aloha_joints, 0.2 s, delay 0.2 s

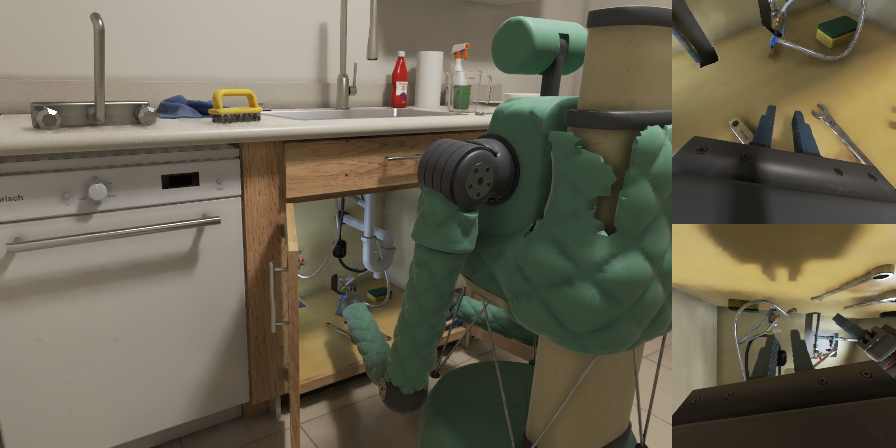R joints -14 10 -18 108 -14 -25 4, 638 -126 94, 91 18 -38, -29 92 -27, 20. L joints 3 7 -20 91 22 -37 148, 760 50 51, 72 -41 -55, -60 -77 -22, 24. Torso joints 284. Base. Camera -664 986 906, 82 -50 -28, -52 -86 1
[0.057, 0.128, -0.344, 1.594, 0.380, -0.639, 2.583, 0.22, -0.241, 0.180, -0.307, 1.887, -0.246, -0.445, 0.069, 0.18, 0.284, 0.000, 0.000, 0.000]

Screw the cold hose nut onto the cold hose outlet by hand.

[0.059, 0.127, -0.343, 1.594, 0.381, -0.651, 2.586, 0.22, -0.241, 0.180, -0.307, 1.886, -0.245, -0.445, 0.068, 0.18, 0.284, 0.060, -0.003, 0.002]
